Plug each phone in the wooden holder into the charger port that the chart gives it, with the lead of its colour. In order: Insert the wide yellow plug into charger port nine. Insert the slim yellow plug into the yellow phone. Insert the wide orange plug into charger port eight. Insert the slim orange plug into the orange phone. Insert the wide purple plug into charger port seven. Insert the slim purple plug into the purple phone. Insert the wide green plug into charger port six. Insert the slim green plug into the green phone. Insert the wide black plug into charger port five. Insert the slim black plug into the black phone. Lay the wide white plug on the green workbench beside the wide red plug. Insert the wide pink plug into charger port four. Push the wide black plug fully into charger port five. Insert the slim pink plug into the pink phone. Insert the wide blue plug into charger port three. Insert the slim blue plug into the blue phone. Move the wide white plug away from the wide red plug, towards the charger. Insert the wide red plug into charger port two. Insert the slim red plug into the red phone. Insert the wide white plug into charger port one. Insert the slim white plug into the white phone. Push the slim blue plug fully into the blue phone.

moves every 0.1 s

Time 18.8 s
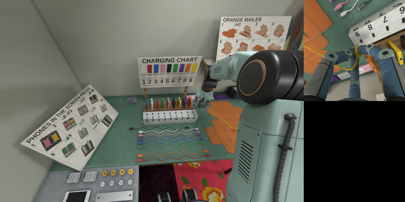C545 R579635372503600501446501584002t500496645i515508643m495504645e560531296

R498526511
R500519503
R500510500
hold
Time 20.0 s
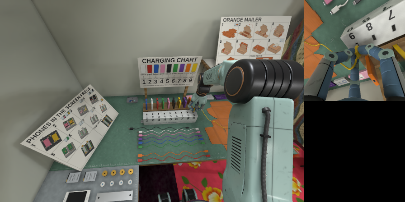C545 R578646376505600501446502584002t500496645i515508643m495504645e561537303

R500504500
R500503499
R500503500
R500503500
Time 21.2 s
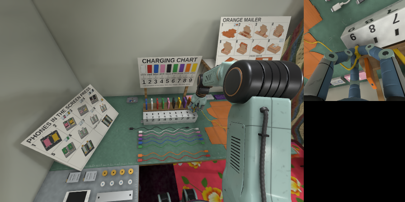C545 R578648376505600501439502579001t500496645i514508643m495504645e561538305

R499506499500517500500
R499506499500517500500
R500506499500506500500
R500507500500494500500i474486482
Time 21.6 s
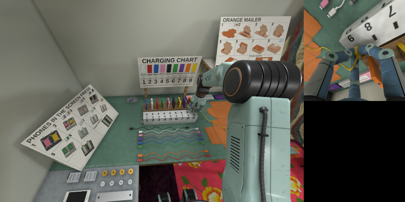C545 R578649376505600501454502589001t500496645i514507643m495504644e561538305

R500508501499486500500
R500508501499483500500
R500507500502493500500
R500505498504506500500m528483475
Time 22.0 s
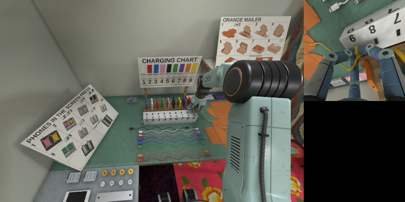C545 R578650376505600503442500581001t500496645i514508643m495504644e561538305

R499505499501512498500
R498505500497511496500
R499506501494502499500
R500506502494494503500
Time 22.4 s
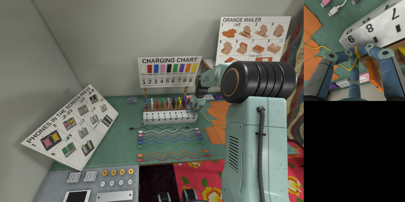C545 R578650376508600500450504587001t500496645i514507643m496504644e560539306

R502506501498493505500
R502506500503495505500
R500506499503499501500
R499506500501502497500
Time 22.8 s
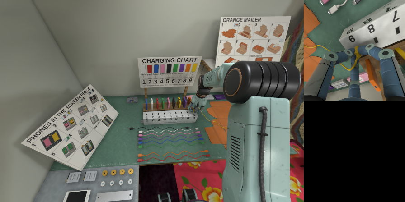C545 R578650376503600501445501584001t500496645i514508643m495504644e562539306

hold
R499505500
hold
hold
R500504500t500520485i477487484m524484478
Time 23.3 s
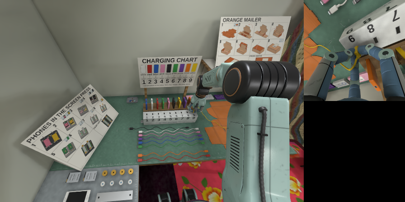C545 R578650376505600501446502584001t500496645i514508643m495504644e561539305

R500503500t500505494i488494494m510493491
R500502500t500487500i501501501m491504500
R500501500t500481502i506505504m484508503
Rt500482502i507506504m485509503
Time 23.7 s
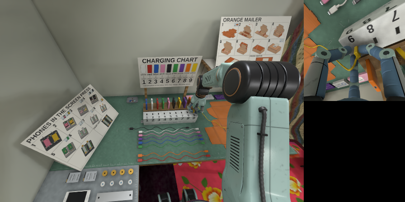C545 R578650376505600501446502584014t500486645i516509644m489506644e561539305

Ri507505503
R500498500t500497500i503502501
R500495500
R500490500i499499499
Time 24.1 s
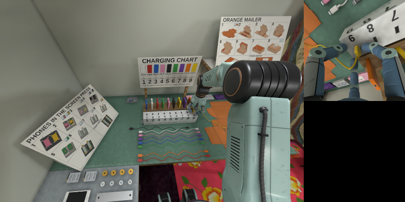C545 R578649376505600501446502584033t500475646i522513647m479512646e561538305

R500485500
R497480499
R495479499
R496486500
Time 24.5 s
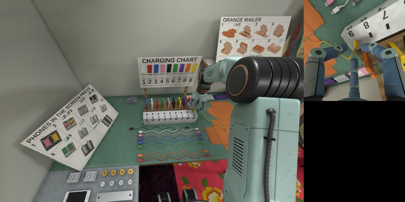C545 R577640376505600501446502584032t500476646i521512646m479512646e560535301

hold
hold
hold
R493488500500502500500
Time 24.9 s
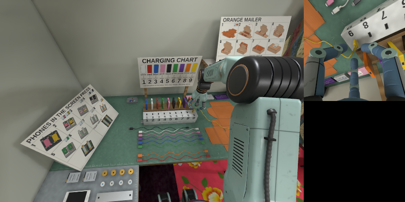C545 R576640376505600501446502584032t500476646i521512646m479512646e560535301

R486474498500507500500
R482463492501525500500
R484461485502543500500
R498472470502551501500
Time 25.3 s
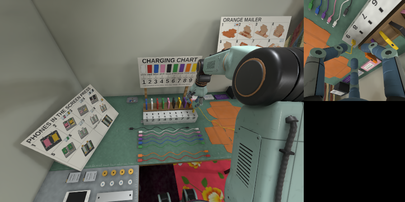C545 R570624371506600501489500599032t500476646i521512646m479512646e556528293

R512486457502552501500
R523496453502553501500
R529502456501553501500
R537508466501554501500
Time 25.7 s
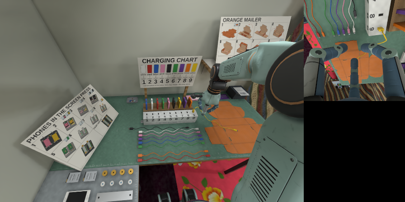C545 R580623352505600500564497577032t500476646i521512646m479512646e557519279

R544512478502553500500
R549516490501553499500
R552518499501553499500
R552519503502552499500
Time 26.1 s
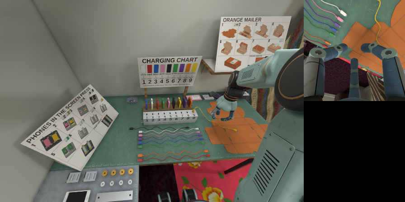C545 R601630348504600498600496507032t500476646i521512646m479512646e564521282

R551519503502552499500
R552520503502553499500
R551519503503552498500
R551519503503553498500
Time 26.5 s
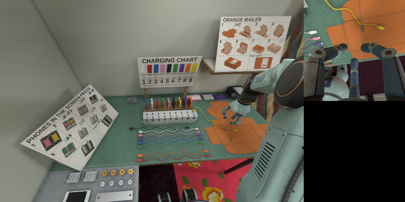C545 R621637349504600498580496441032t500476646i521512646m479512646e576529290

R551520503502554498500
R548525503502553498500
R541531503502548498500
R526536502502531499500
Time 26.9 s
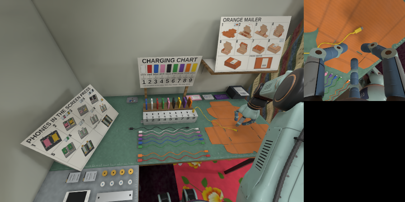C545 R643650350504600497509497400032t500476646i521512646m479512646e590540296

R510537501501511499500
R502530501
R500521501
R499512500
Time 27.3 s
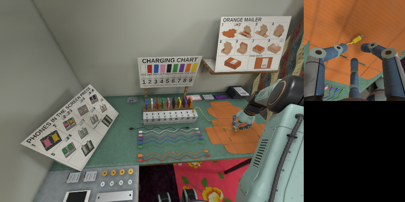C545 R644662350504600497505497400032t500476646i521512646m479512646e594547300

hold
R500500500
hold
Rt500504501i504503500m503498500
hold
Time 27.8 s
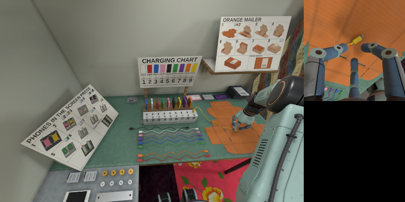C545 R644662350504600497505497400032t500476647i521512646m479512646e594547301

Rt500504501i504503500m503498501
Rt500506499i505503500m503498500
Ri505502500m503498500
Rm504498500
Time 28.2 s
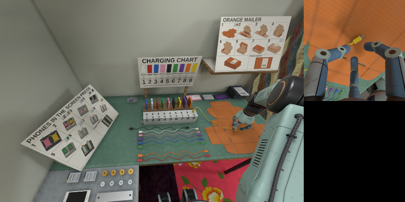C545 R644662350504600497505497400030t500482647i526516646m483510647e594547301

Rm504498500
Rt500501500
hold
hold
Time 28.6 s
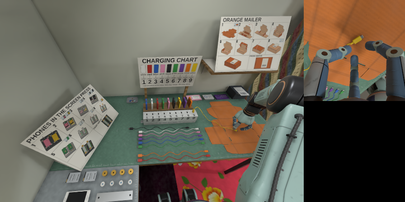C545 R644662350504600497505497400027t500485646i529517646m487508647e594547300

R498506504500497500500
R496513507500494500500
R497515506500495500500
R499514503
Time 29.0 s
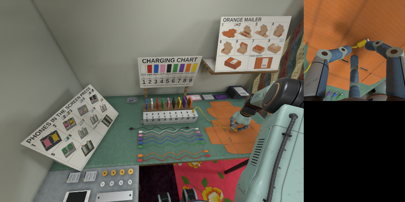C545 R643667352505600498511497401026t500485646i529517646m487508647e595550302

R500510501501499500500
R500507500
R501504500
R501503499
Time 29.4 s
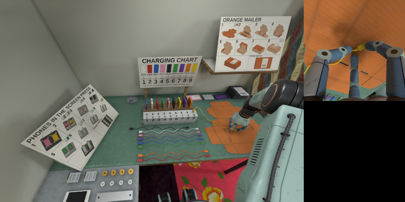C545 R644669352505600498512498401026t500485646i528516646m487508647e595552303

R502503499
R502503499i501501501
hold
hold
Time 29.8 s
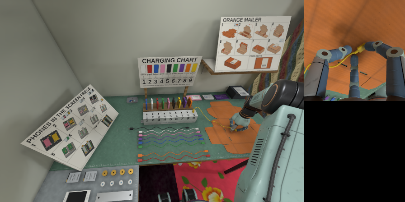C545 R644670352505600498512498401026t500485646i528516645m487508647e596552303

hold
R501502499t500504500i498499501m504497500
R503502499
R503502498t500505500m505497500
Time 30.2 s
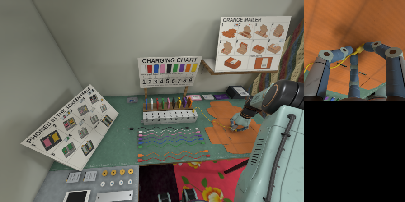C545 R645670352505600498512498401019t500488647i525515645m490505647e596552303

R503502498t500505500i498499502m505497500
R503502499t500505500i498499502m505498500
R503502499t500505500m506497500
R502501498t500506500i498498501m501500499
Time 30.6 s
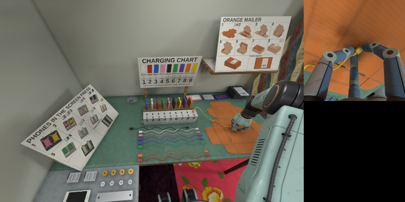C545 R646669351505600498512498401013t500491648i523513646m492504648e597552303

R502501498t500501499i497498500
R503499499i496498500
R502496499
R501493500t500504498i499499499m504498498
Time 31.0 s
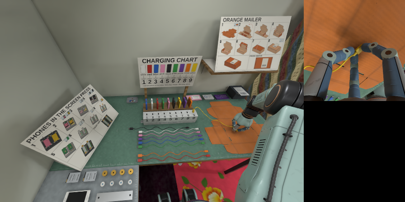C545 R647668351505600498512498401012t500492647i522513647m492504647e597552302

R500489500t500508497i494496497m509495495
R500486500t500510496i491495496m511494494
R500486500i490494495m511493493
R500491500t500508496i489493495m510494494
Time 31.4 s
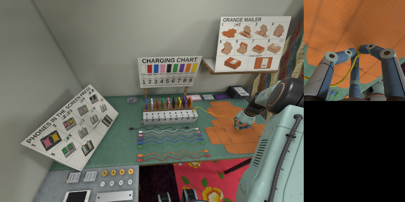C545 R647663351505600499512498401003t500496646i516510644m496504646e596549301

Rt500508496m510492493
Rt500506497i496498499m508493495
hold
Rt500507496
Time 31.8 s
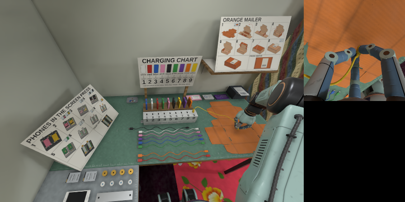C545 R647663351505600498512498401004t500495646i516509644m495505646e596549301

Ri496497498m509492494
hold
hold
hold
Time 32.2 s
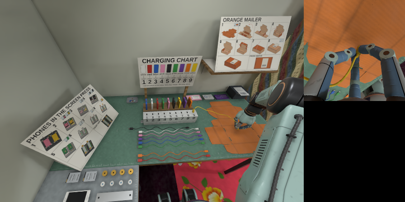C545 R647663351505600498512498401004t500495646i516509644m495505646e596549301

hold
R500497500
R499493500499499500500t500512493i490494495m515489489
R495485500499492500500t500519489i482490490m522485482
R489477500499482499500t500519488i482490489m523484481
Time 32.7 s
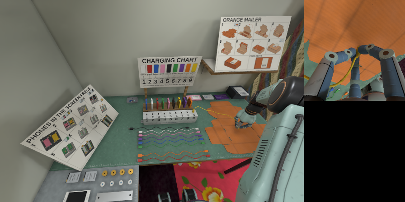C545 R646659351505600498517497401002t500496646i515508644m496505646e594547300

R480469499498468498500
R471464498496455498500
R467462499495448498500t500519487i482489488m524483479
R466462499494446499500t500521486i479488486m526481477
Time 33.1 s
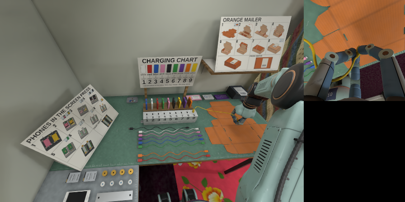C545 R635644350509600498571492430002t500497646i514508644m496506646e583535294

R466463500493448499500t500522485i478488485m527481476
R466465502493448499500t500523484i477487484m528480474
R465470510492448499500t500523483i476487483m528480473
R464476520492448499500t500524482i475486482m529479472
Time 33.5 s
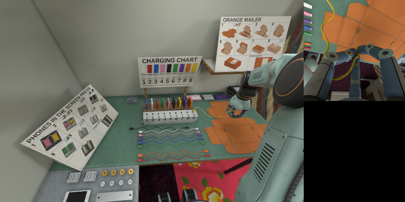C545 R620630352514599497599486502001t500497645i514508644m497506646e572526288

R465485531491447499500t500525482m530479471
R467492537491448499500
R468496540490448499500
R469498539490449499500
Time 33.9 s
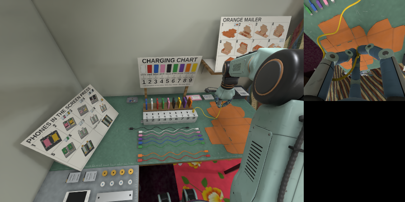C545 R605625367518598496567491574001t500497645i515507644m497506646e566529294

R469499540489448499500
R468498540489448499500
R465498537488448500500
R461498532488450500500
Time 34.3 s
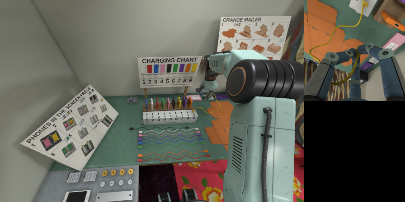C545 R593624382522597495504504600001t500497645i515507644m497506646e561539305

R456498526491460499500
R450498521493472499500
R445498516496485500500
R445500513t500519487i480490487m524481479
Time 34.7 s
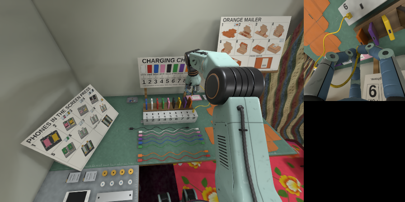C545 R573623393526596495453517587001t500497645i515507644m497506646e552546312

R456509510t500517489i482491490m521483482
R472519506
R487521503
R496518501
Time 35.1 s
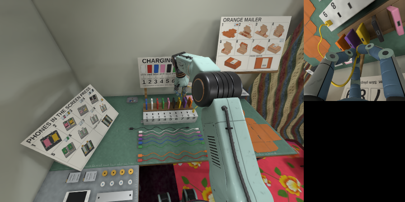C545 R556628397526596495452518586002t500497645i515507644m497506646e546551315

R500510500
hold
hold
R500500500
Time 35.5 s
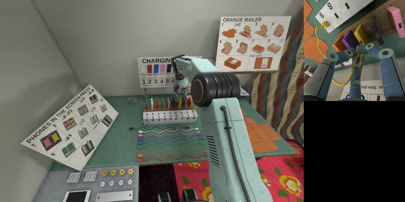C545 R556631397525597495452517586002t500497645i515507644m497506646e546552315

hold
hold
hold
hold
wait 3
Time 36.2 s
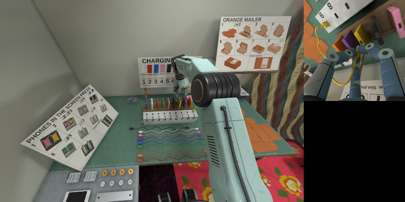C545 R556632397525597495452517586002t500497645i515507644m497506646e546552315

R501505499501502507500
R502510498502504513500
R502509498502503510500t500519488i481490488m523482480
R501505500t500521485i478489485m526481476
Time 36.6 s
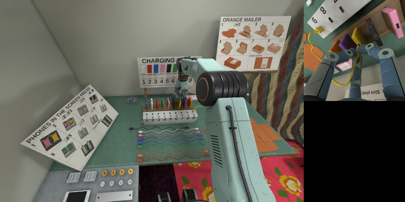C545 R556635396513599496454509588002t500497646i515507644m497506646e549550315

R500503500t500518489i482491490m522483482
R500503500
R500504500
R500504500t500519487i480491488m523482480
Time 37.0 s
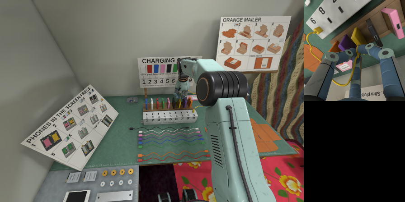C545 R556636396513599497454509588002t500497646i515507644m497506646e550551315

Rt500521485i478489485m526481476
Rt500524483i475487483m528479473
Rt500524482i474487481m529478471
hold
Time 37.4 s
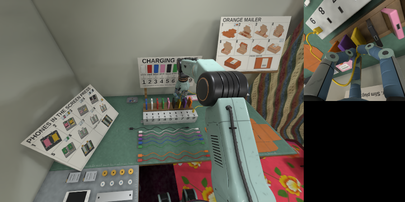C545 R556636396513599497454509588001t500497645i515507643m498506646e550551315

R500503500
R500504500500496500500
R500505501500491499500
R500505501500490499500i474487482
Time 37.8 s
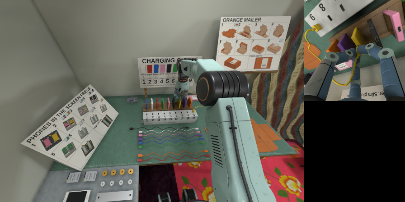C545 R556636397513599498447509584001t500497645i515507643m497506646e550550315

R500506500500494500500
R500506500499503500500
R500507499499513500500
R500507499500518500500
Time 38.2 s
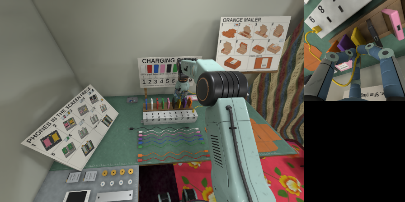C545 R556636397513599497451509587001t500497645i515507643m497506646e550551315

R500507499499517500500
R500507500499506500500
R500507501500494499500
R501507500500485499500
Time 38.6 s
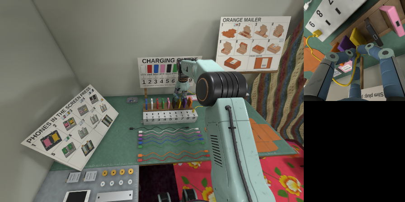C545 R556637397513599497457508590001t500497645i515507643m497506646e550551315

R500508500499483500500
R500508499501494500500
R500508498503506500500
R499508499501511497500
